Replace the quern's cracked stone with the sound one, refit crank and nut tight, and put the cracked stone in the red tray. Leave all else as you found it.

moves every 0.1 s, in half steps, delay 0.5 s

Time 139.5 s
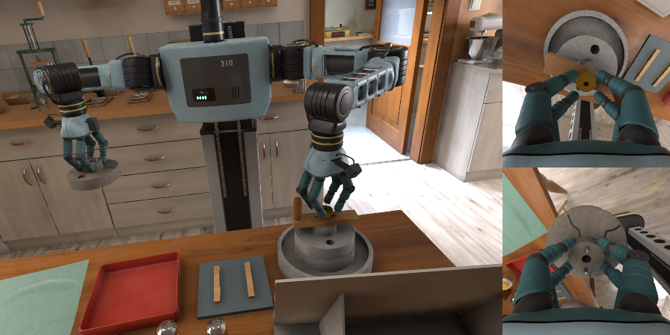C526 R389583441500600500518500598026t519479630i519522631m481525631r481476631e345538504 L534596394500600500419500442022t518519631i519481631m481481631r481520631e582537454

Ri503460476m503460477r503543472 L502500501499358502500
Ri503460476m503460477r503543472 L501500503499360502500
Ri503460476m503460477r503543472 L501500503499360502500
Ri503460476m503460477r503543472e500500496 L502502504502360501500e497496498
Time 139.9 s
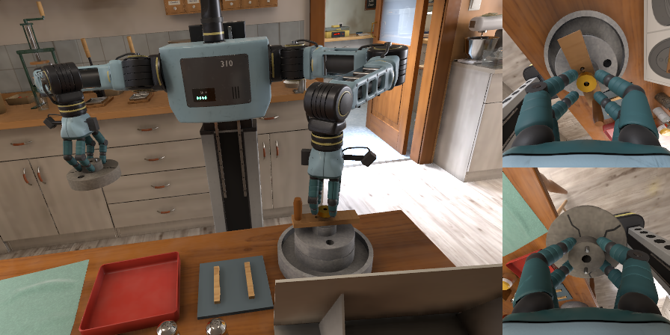C526 R389583441500600500518500598026t519479630i519522631m481525631r481476631e345538503 L534596394500600500488500401022t518519631i519481631m481481631r481520631e582537454

Ri503460476m503460477r503543472 L503504502502358501500
Ri503460476m503460477r503543472 L503510502500358500500
Ri503460476m503460477r503543472 L503514502500366500500
Ri503460476m503460477r503543472 L502512504500406500500
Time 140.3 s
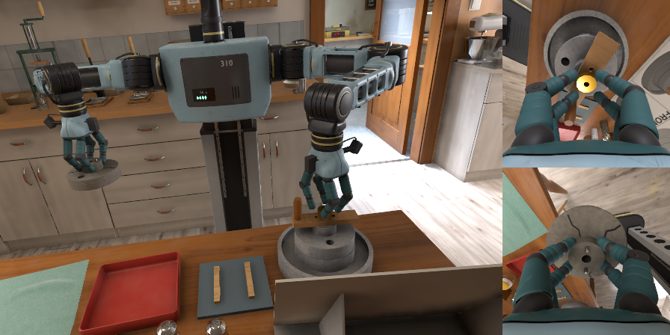C526 R389583441500600500518500598026t519479630i519522631m481525631r481476631e345538503 L534596393500600499558500418022t518519631i519481631m481481631r481520631e582536454

Ri503460476m503460477r503543472 L502506504499450502500
Ri503460476m503460477r503543472 L501500503
Ri503460476m503460477r503543472
Ri503460476m503460477r503543472 L502498501500500500500
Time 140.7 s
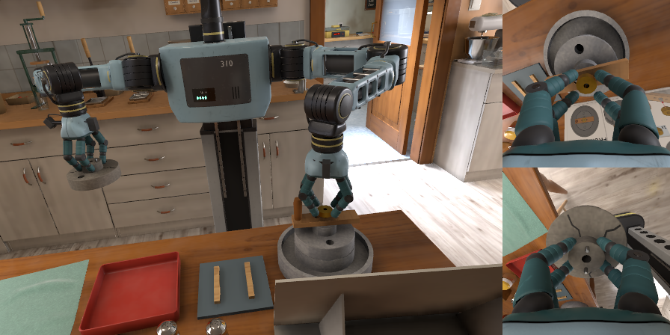C526 R389583441500600500518500598026t519479630i519522631m481525631r481476631e345538503 L534597393500600500600500498022t518519631i519481631m481481631r481520631e582537454

Ri503460476m503460477r503543472
Ri503460476m503460477r503543472
Ri503460476m503460477r503543472
Ri503460476m503460477r503543472 Lt500495500i500504500m500504500r500496500
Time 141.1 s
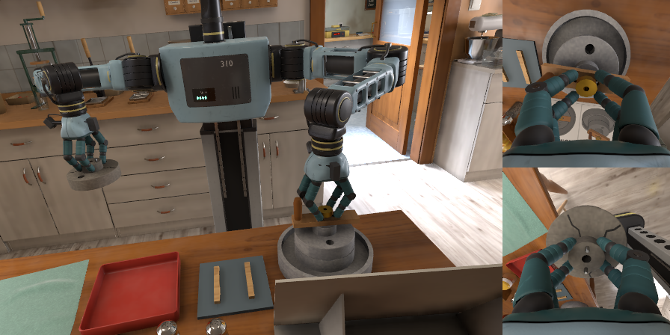C526 R389583441500600500518500598026t519479630i519522631m481525631r481476631e345538503 L534598394500600500598500520022t518519631i519481631m481481631r481520631e582537454

Ri503460476m503460477r503543472
Ri503460476m503460477r503543472 Lt500495500i500504500m500504500
Ri503460476m503460477r503543472 Lt500495500i500504500m500504500r500496500
Ri503460476m503460477r503543472 Lt500495500i500504500m500504500r500496500
Ri503460476m503460477r503543472 Lt500501500i500504500m500504500
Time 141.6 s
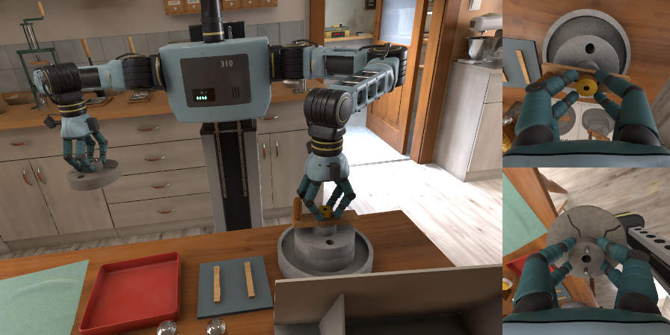C526 R389583441500600500518500598026t519479630i519522631m481525631r481476631e345538503 L534598393500600500598500520022t518519631i519481631m481481631r481520631e582537453

Ri503460476m503460477r503543472 Li500502500m500505500r500496500
Ri503460476m503460477r503543472 Lt500496499i500502499m500503499r500498499
Ri503460476m503460477r503543472 L502500504t500492497i500506497m500506497r500494497
Ri503460476m503460477r503543472 Lt500491497i500508496m500507496r500492496
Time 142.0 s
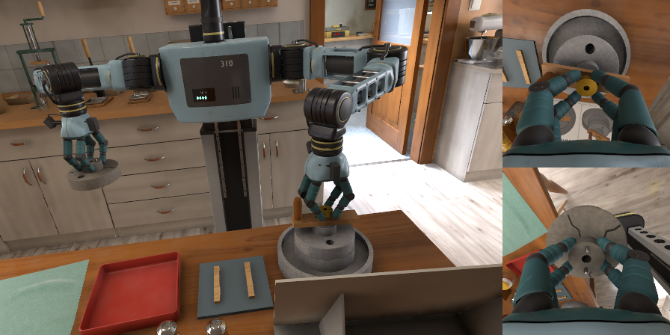C526 R389583441500600500518500598026t519479630i519522631m481525631r481476631e345538503 L534598393500600500598500520012t518514631i519485631m481485631r481516631e582537454

Ri503460476m503460477r503543472 L502500504500524500500i500508497m500508497r500492497
Ri503460476m503460477r503543472 L501498503500570500500t500494498m500508497
Ri503460476m503460477r503543472 L501498503500610500500
Ri503460476m503460477r503543472 L501498503500632500500i500508497m500508497r500491497
Ri503460476m503460477r503543472e500500496 L502498504500640500500t499494498i500509497m500508497r500491497e498496499
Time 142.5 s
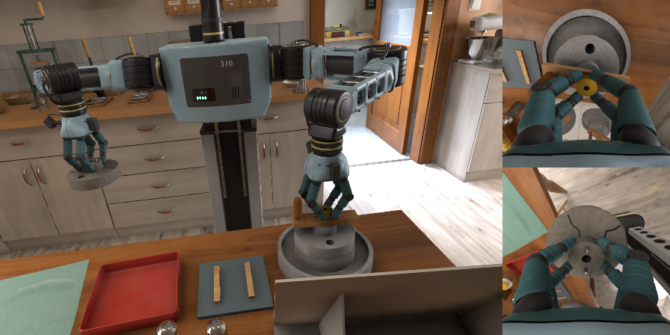C526 R389583441500600500518500598026t519479630i519522631m481525631r481476631e345538503 L534598393500600500598500520008t519512631i519488631m481488631r481513631e582537454

Ri503460476m503460477r503543472 L502498504500642500500t499493497i500510496m500509496r500490496
Ri503460476m503460477r503543472 L502498504500642500500
Ri503460476m503460477r503543472 L502498504500640500500
Ri503460476m503460477r503543472 L502498504500640500500
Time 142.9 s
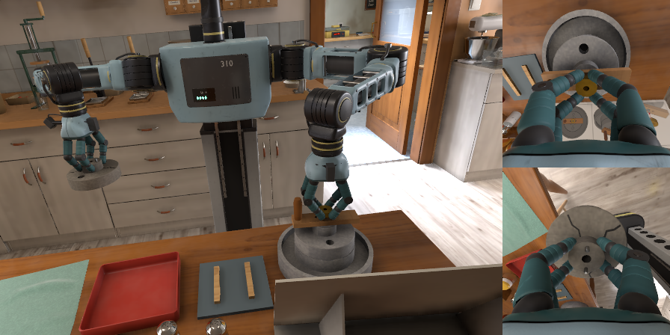C526 R389583441500600500518500598026t519479630i519522631m481525631r481476631e345538503 L534598393500600500599500488004t519510630i519489630m481490630r481512630e582537454

Ri503460476m503460477r503543472 L501498503497642501500
Ri503460476m503460477r503543472 L501498503497642501500e501498498
Ri503460476m503460477r503543472 L502498504499642502500
Ri503460476m503460477r503543472 L502498504500642500500
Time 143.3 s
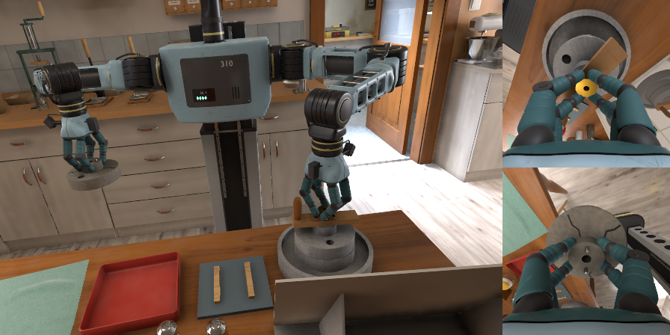C526 R389583441500600500518500598026t519479630i519522631m481525631r481476631e345539503 L534598393500600500549500413003t519509630i519490630m481490630r481511630e582537454

Ri503460476m503460477r503543472 L502498504500640500500
Ri503460476m503460477r503543472 L502498504498640499500
Ri503460476m503460477r503543472 L502498504498642499500
Ri503460476m503460477r503543472 L502498504500642500500e499496497
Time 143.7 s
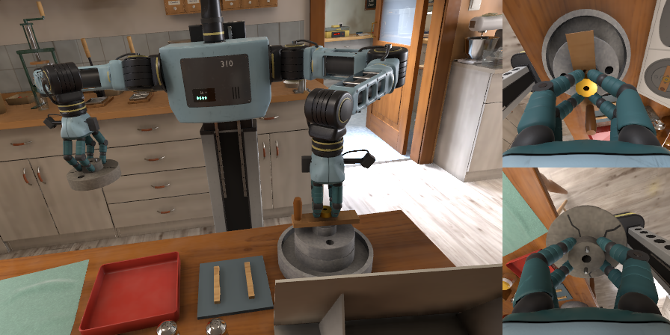C526 R389583441500600500518500598026t519479630i519522631m481525631r481476631e345539503 L534598393500600500479500402003t519509630i519490630m481490630r481511630e582538454

Ri503460476m503460477r503543472 L502498504500642500500
Ri503460476m503460477r503543472 L502498504500640500500
Ri503460476m503460477r503543472 L502498504499640502500
Ri503460476m503460477r503543472 L502498504500642500500
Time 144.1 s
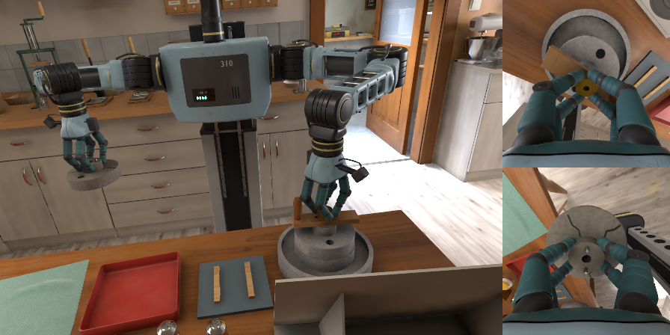C526 R389583441500600500518500598026t519479630i519522631m481525631r481476631e345538504 L534598393500600500409500459003t519509630i519490630m481490630r481511630e582538454

Ri503460476m503460477r503543472 L502498504500642500500
Ri503460476m503460477r503543472 L502498504500642500500e499496497
Ri503460476m503460477r503543472 L502498504500642500500
Ri503460476m503460477r503543472 L502498504500642500500t499495498i501510495m501509496r501491496
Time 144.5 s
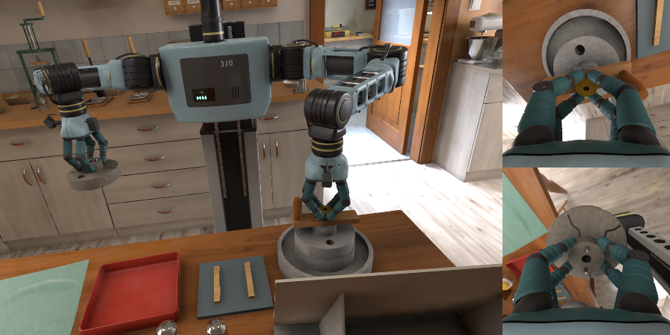C526 R389583441500600500518500598026t519479630i519522631m481525631r481476631e345538504 L534598393500600500408500540003t519509630i519490630m481490630r481511630e582537454

Ri503460476m503460477r503543472 L502498504500640500500
Ri503460476m503460477r503543472 L502498504500616500500
Ri503460476m503460477r503543472 L502498504500572500500
Ri503460476m503460477r503543472
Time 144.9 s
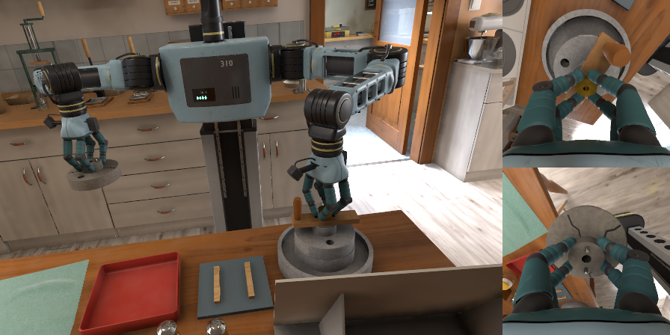C526 R389583441500600500518500598026t519479630i519522631m481525631r481476631e345538504 L534599393500600500459500591003t519509630i519490630m481490630r481510630e582538454

Ri503460476m503460477r503543472
Ri503460476m503460477r503543472
Ri503460476m503460477r503543472 Li501510496m501509496r501491496
Ri503460476m503460477r503543472 Lt499496499i501508497m501507497r501493497
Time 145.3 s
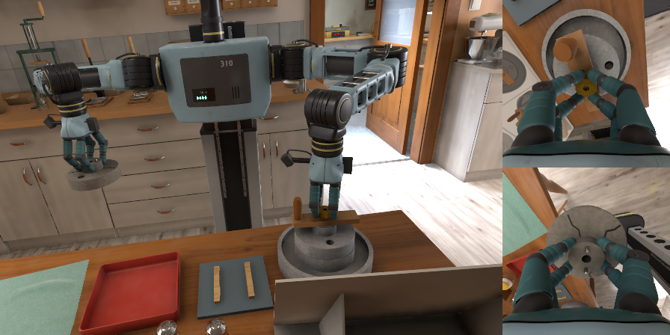C526 R389583441500600500518500598026t519479630i519522631m481525631r481476631e345538504 L534599393500600500543500590003t519509630i519490630m481490630r481510630e582538454

Ri503460476m503460477r503543472 L502496504t500499500i500503499m500502499r500498499
Ri503460476m503460477r503543472 L502494504t500501500i500499500m500499500r500501500
Ri503460476m503460477r503543472 L501490503t500503500i500497500m500497500r500503500
Ri503460476m503460477r503543472 L501488503500492500500t500505500i500496500m500495500r500505500
Ri503460476m503460477r503543472 L501486503500452500500t499508500i500493500m500493500r500508500
Ri503460476m503460477r503543472e499498494 L502490504500406500500t499508500i500492500m500493500r500508501e498492499
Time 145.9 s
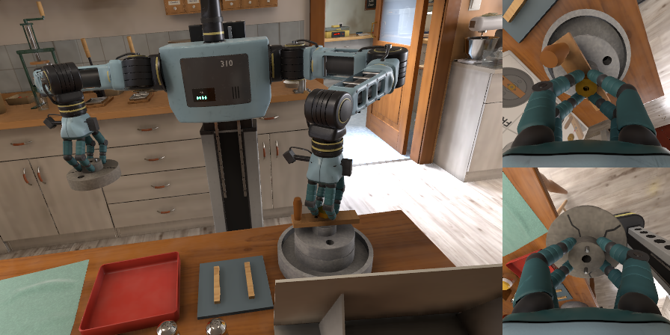C526 R389583441500600500518500598026t519479630i519522631m481525631r481476631e345538504 L534599393500600500550500587003t519509630i519490630m481490630r481510630e582538454

Ri503460476m503460477r503543472 L502492504499372502500t499505501i500496501m500496501r500504501
Ri503460476m503460477r503543472 L502494504499358502500r500501501
Ri503460476m503460477r503543472 L502494504499356502500
Ri503460476m503460477r503543472 L502496504500354500500i500501500r500499500
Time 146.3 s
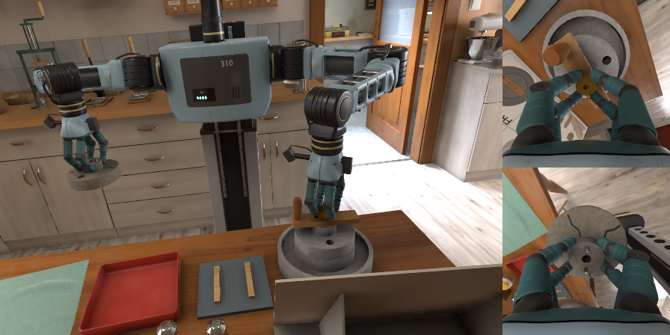C526 R389583441500600500518500598026t519479630i519522631m481525631r481476631e345538504 L534597393500600500547500588012t520513630i519486630m481485630r481515630e582537454

Ri503460476m503460477r503543472 L501498503500354500500
Ri503460476m503460477r503543472e500500496 L502500501500354500500e497496498
Ri503460476m503460477r503543472 L502500501500354500500
Ri503460476m503460477r503543472 L503498502499354502500
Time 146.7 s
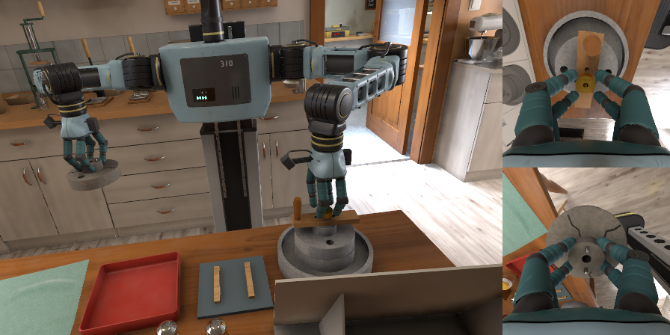C526 R389583441500600500518500598026t519479630i519522631m481525631r481476631e345538503 L534596394500600500477500597023t518520631i519480631m481480631r481520631e582536454

Ri503460476m503460477r503543472 L502498504499354502500
Ri503460476m503460477r503543472 L502498504500354500500
Ri503460476m503460477r503543472 L502500504500354500500e497496498
Ri503460476m503460477r503543472 L501500503500354500500
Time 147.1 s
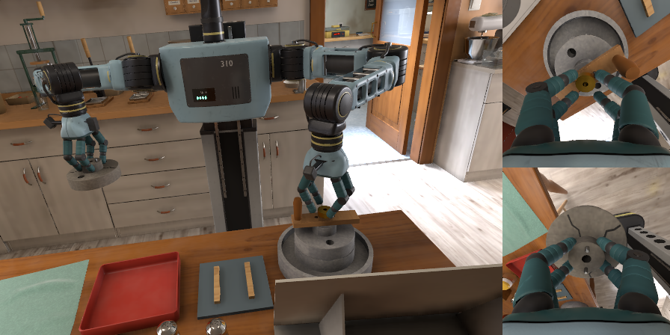C526 R389583441500600500518500598026t519479630i519522631m481525631r481476631e345538503 L534596394500600500411500546023t518520631i519481631m481480631r481519631e582537454

Ri503460476m503460477r503543472 L502500501500354500500
Ri503460476m503460478r503543472 L502500504500354500500
Ri503460476m503460478r503543472 L503502502500354500500
Ri503460476m503460477r503543472 L502504504500354500500e498500499
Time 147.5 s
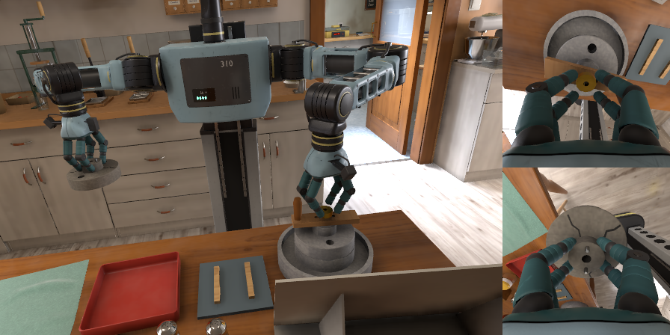C526 R389583441500600500518500598026t519479630i519522631m481525631r481476631e345538503 L534596394500600500408500462023t518520631i519481631m481480631r481519631e582537454

Ri503460476m503460477r503543472 L502510504500354500500
Ri503460476m503460478r503543472 L501514503499362502500
Ri503460476m503460478r503543472 L502512501500402500500
Ri503460476m503460478r503543472 L502506501500448500500
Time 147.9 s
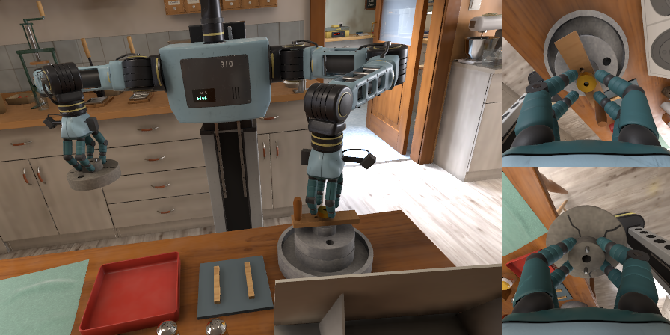C526 R389583441500600500518500598026t519479630i519522631m481525631r481476631e345539503 L534596394500600500479500402023t518520631i519481631m481480631r481519631e582536454

Ri503460476m503460477r503543472
Ri503460476m503460478r503543472
Ri503460476m503460478r503543472 L502498504499500502500
Ri503460476m503460478r503543472
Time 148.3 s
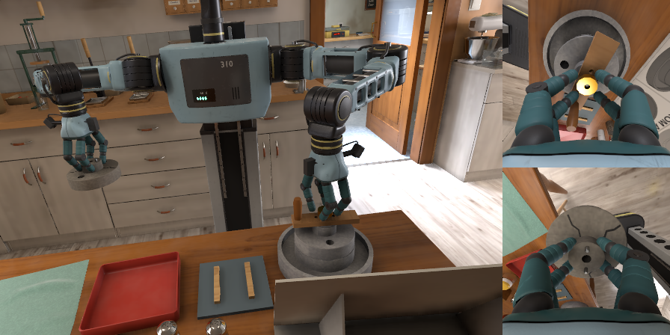C526 R389583441500600500518500598026t519479630i519522631m481525631r481476631e345539503 L534598394500600500550500413023t518520631i519481631m481480631r481519631e582537454

Ri503460476m503460478r503543472
Ri503460476m503460478r503543472
Ri503460476m503460478r503543472 Lt500494500i500505500m500506500r500495500
Ri503460476m503460478r503543472
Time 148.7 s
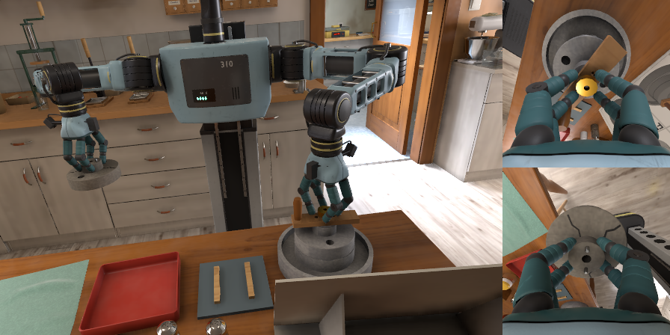C526 R389583441500600500518500598026t519479630i519522631m481525631r481476631e345539503 L534598393501600500561500421023t518520631i519481631m481480631r481519631e581537453

Ri503460476m503460478r503543472 Lt500494500i500505500m500506500
Ri503460476m503460478r503543472 Lt500494500i500505500m500506500r500495500
Ri503460476m503460478r503543472 Lt500499500i500505500m500506500
Ri503460476m503460478r503543472 Lt500500499i500505500m500506500r500501500
Ri503460476m503460478r503543472 Lt500495498i500504498m500505498r500496498
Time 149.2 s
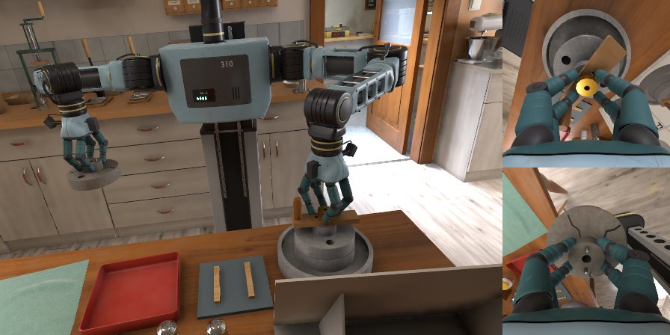C526 R389583441500600500518500598026t519479630i519522631m481525631r481476631e345539503 L534598394500600500561500421021t518518631i519482631m481481631r481518631e582537454

Ri503460476m503460478r503543472 Lt500489496i500510495m500511495r500488495
Ri503460476m503460478r503543472 Lt500485494i500515492m500516491r500481492
Ri503460476m503460478r503543472 Li500515493
Ri503460476m503460478r503543472 L502498504500526500500m500516492
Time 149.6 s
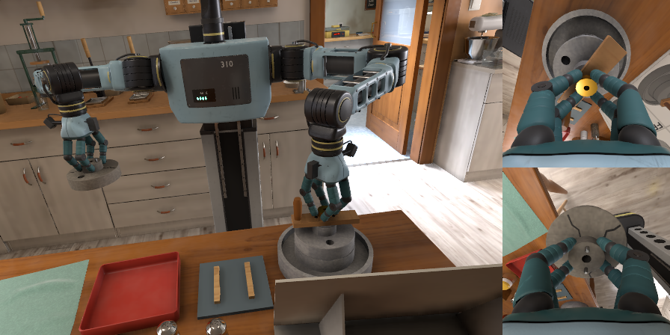C526 R389583441500600500518500598026t519479630i519522631m481525631r481476631e345539503 L534598394500600500561500421010t518514632i519488632m481489632r481515631e582537454

Ri503460476m503460478r503543472 L502498504500570500500t499490496r500487494
Ri503460476m503460478r503543472 L502498504500612500500i500515493e497496501
Ri503460476m503460478r503543472 L502498504500634500500t499489495i500516492m500516492r500485493
Ri503460476m503460478r503543472 L502498504500642500500
Ri503460476m503460478r503543472 L502498504498644499500i500516492
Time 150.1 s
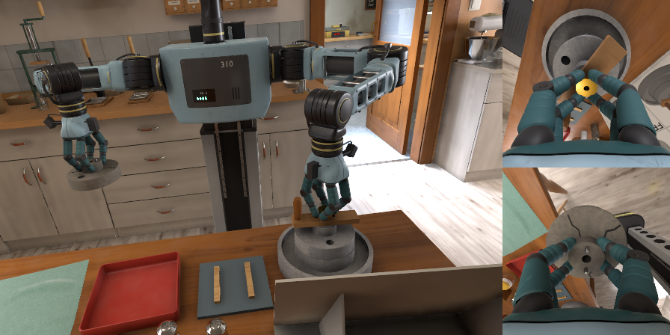C526 R389583441500600500518500598026t519479630i519522631m481525631r481476631e345539503 L534599393500600500561500421003t519510630i519490630m481491630r481510630e582537454

Ri503460476m503460478r503543472 L502498504498644499500
Ri503460476m503460478r503543472 L502498504500644500500
Ri503460476m503460478r503543472 L501498503500644500500e494496499
Ri503460476m503460478r503543472 L501498503500646500500
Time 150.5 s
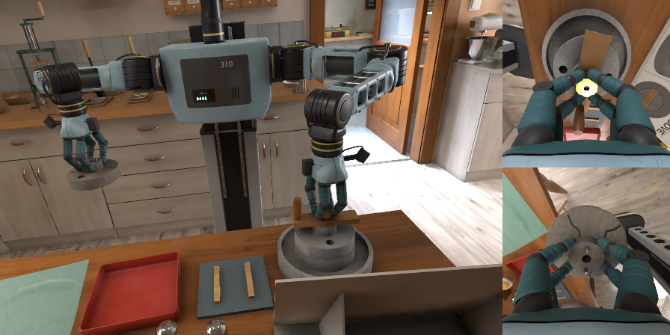C526 R389583441500600500518500598026t519479630i519522631m481525631r481476631e345539503 L534599394500600500503500400002t520509630i519491630m481492630r481510630e582537454

Ri503460476m503460478r503543472 L501498503499646502500
Ri503460476m503460478r503543472 L501498503499644502500
Ri503460476m503460478r503543472 L501498503500644500500
Ri503460476m503460478r503543472 L501498503500644500500
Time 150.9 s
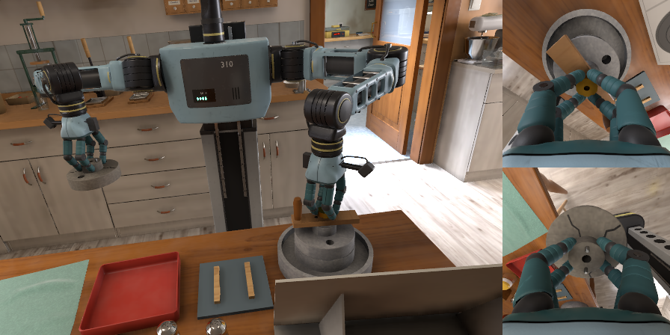C526 R389583441500600500518500598026t519479630i519522631m481525631r481476631e345539503 L534599394500600500427500432002t520509630i519491630m481493630r481510630e582537454

Ri503460476m503460478r503543472 L501498503500644500500e498498496
Ri503460476m503460478r503543472 L501498503500644500500
Ri503460476m503460478r503543472 L500498504500644500500
Ri503460476m503460478r503543472 L500498504500644500500t498490496i501517492m501515492r501485493
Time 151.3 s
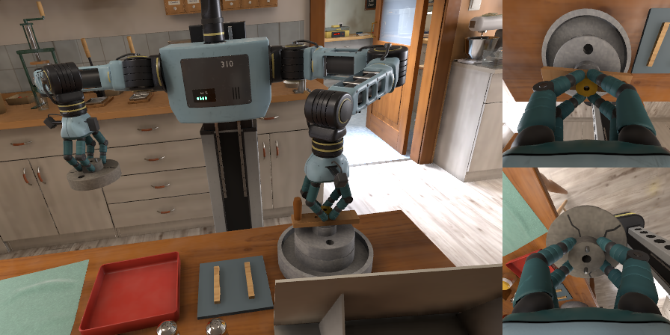C526 R389583441500600500518500598026t519479630i519522631m481525631r481476631e345539503 L534599393500600500401500511002t520508630i519491630m481492630r481509630e582537454

Ri503460476m503460478r503543472 L500498504500646500500
Ri503460476m503460478r503543472 L500496504500646500500
Ri503460476m503460478r503543472 L501496503500620500500e499496497
Ri503460476m503460478r503543472 L500496504500574500500
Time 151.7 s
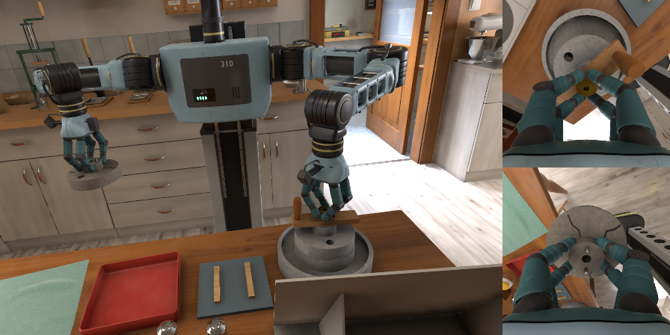C526 R389583441500600500518500598026t519479630i519522631m481525631r481476631e345538504 L534599393500600500434500575002t520508630i519491630m481492630r481509630e582537454

Ri503460476m503460478r503543472
Ri503460476m503460478r503543472 L500496507
Ri503460476m503460478r503543472 Lt498492496i500520491m500512494r500484492
Ri503460476m503460478r503543472
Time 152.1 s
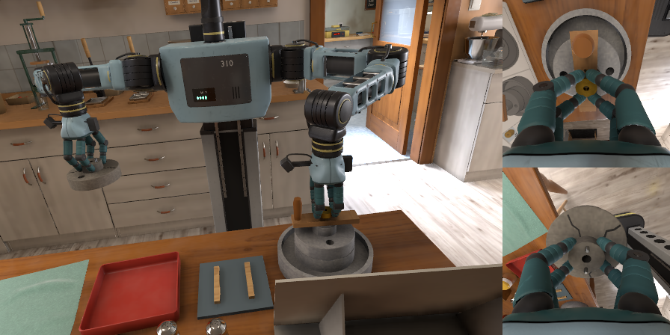C526 R389583441500600500518500598026t519479630i519522631m481525631r481476631e345538504 L534599393500600500524500597000t520506629i519489631m481494629r481510630e582538454

R502492501i503460476m503460478r503543472 Lt498493497i500519491m500511494r500485493
R515496483i503460476m503460478r503543472 L500494507t498502499i500509495m500500498r500495497
R529500461i503459476m503460478r503543472 L500492507t498520503i500489500m500480503r500515502
R549504429i503459476m503460478r503543472 Lt497532503i500475501m500466503r500529502
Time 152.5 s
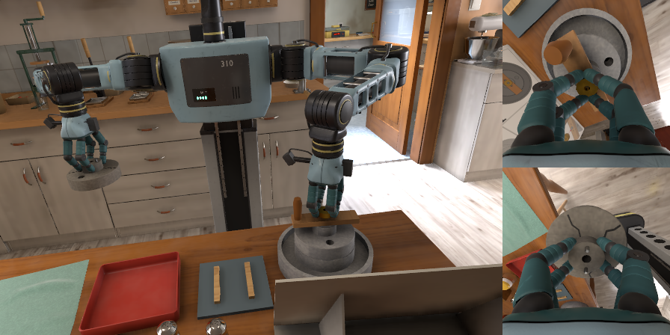C526 R389583441500600500518500598026t519479630i519522631m481525631r481476631e345538504 L534599393500600500544500590000t521503629i519489631m481498628r481508629e582537454

R564508405i503459476m503460478r503543472 L500486504t498530503i500474500m500463502r500531501
R575512387i503460476m503460478r503543472 L499470502t498521500i500480500m500469500r500521500
R582516377i503460476m503460478r503543472 L502450501t499508499i500491499m500488499r500509499
R586514374i503459476m503460478r503543472 L506426506i500498500m500498500r500502500
R586514377i503459476m503460478r503543472e574490370 L510410518500498500500
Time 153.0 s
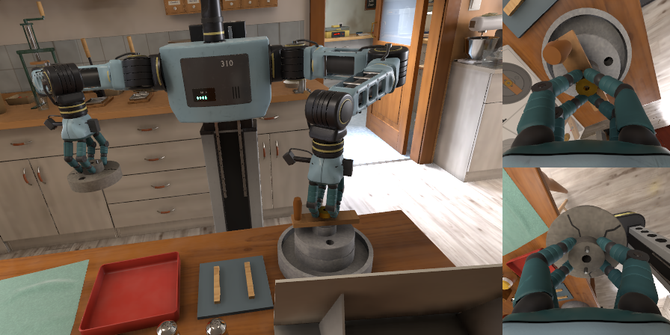C526 R391584438500600500518500598026t519479630i519522631m481525631r481476631e345537499 L534599393500600500545500590004t521506628i519486631m481496628r481510629e582537454

R585514379i503459476m503460478r503543472e589492376 L525410551500492500500
R584518378i503460476m503460478r503543472e596496388 L540420586500486500500e546480562
R581524378i503460476m503460478r503543472e605506396 L556442615502480501500m500501500e561488590
R580532383i503459476m503460478r503543472e613516406 L563460629502476501500
